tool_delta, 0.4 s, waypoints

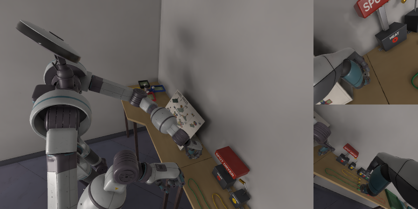R 91 669 305, 34 93 -14, 92 -30 24, 21, tips 22 29 153, 22 87 155, 8 54 92. L 284 967 650, 0 100 0, -94 0 -35, 15, tips 22 -41 153, 34 -76 154, 9 -77 154. Base. Camera 1019, 2 62 78, 100 -3 0

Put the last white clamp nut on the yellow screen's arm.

R500500500500500500501t500500500i500500500m500500500 L494509482502500494485t500485495i499508497m500508497 B500500500
